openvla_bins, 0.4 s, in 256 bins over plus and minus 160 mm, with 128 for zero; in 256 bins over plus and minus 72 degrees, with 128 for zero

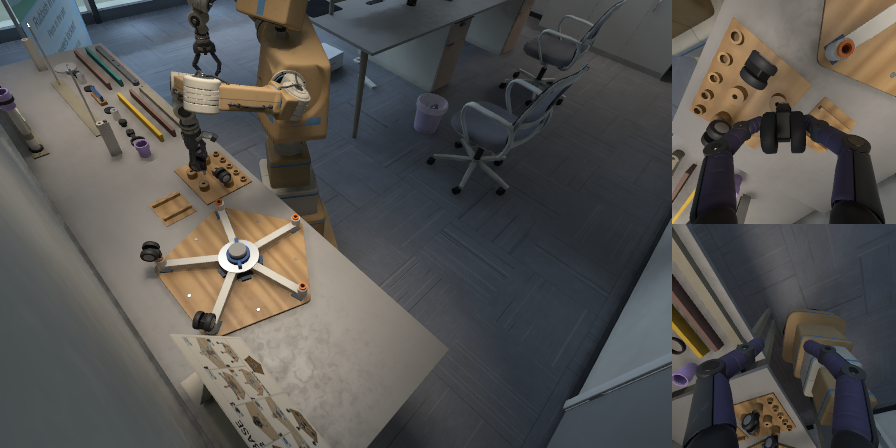R -577 -685 1652, -9 64 76, 94 -19 27, 46, tips 0 -31 146, 0 31 147. L -491 -224 1321, -7 62 78, -9 78 -62, 40, tips 0 27 145, 0 -29 146. Base. Camera 1067, 9 -64 -76

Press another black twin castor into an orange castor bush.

128 128 128 128 128 128 92 128 128 128 128 128 128 161 174 94 121 171 182 50 128 128 128 128 128 128 128 128 128
